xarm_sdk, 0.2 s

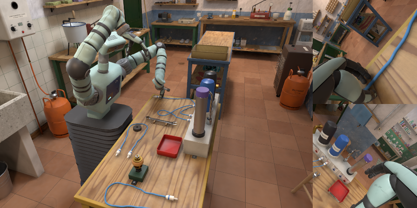R 370 -163 1345, 0 0 -100, 100 0 0, 81, tips 13 -10 103, 18 89 104, 3 90 105. L 347 304 873, -12 0 -99, 5 -100 0, 22, tips 13 -22 104, 20 -57 105, 5 -57 105. Base. Camera 771 -1090 1662, -27 82 -50, 95 30 -2
right.set_servo_cartesian([369.9, -162.9, 1345.3, -179.9, 0.0, 90.0])
right.set_gripper_position(850)
right.move_thumb(12.6, -10.3, 103.3)
right.move_index(17.8, 89.0, 104.3)
right.move_middle(3.4, 89.6, 105.3)
left.set_servo_cartesian([346.8, 304.4, 872.8, -179.9, 6.8, 3.0])
left.set_gripper_position(236)
left.move_thumb(12.7, -21.8, 104.2)
left.move_index(20.2, -56.8, 104.8)
left.move_middle(5.1, -56.7, 105.2)
base.move(0.0, 0.0, 0.0)

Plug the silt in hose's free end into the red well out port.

right.set_servo_cartesian([370.5, -162.6, 1345.2, -179.9, -0.1, 90.0])
left.set_servo_cartesian([346.7, 304.5, 872.2, -180.0, 6.9, 3.0])
left.set_gripper_position(171)
left.move_thumb(12.7, -25.8, 104.2)
left.move_index(20.2, -53.8, 104.8)
left.move_middle(5.1, -51.7, 105.1)
